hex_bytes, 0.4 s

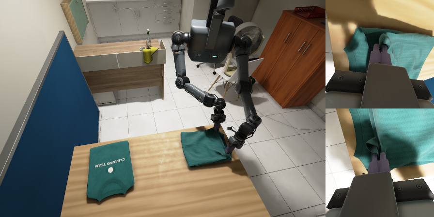R 418 988 677, 2 91 -41, -98 -5 -17, 4. L 452 987 493, -34 90 -27, -91 -39 -14, 5. Base. Camera 1838, 1 75 67, 100 -1 0

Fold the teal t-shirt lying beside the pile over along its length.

7C37B188C7997A47DDF3D7EB7968637B17C07F2F27800800800
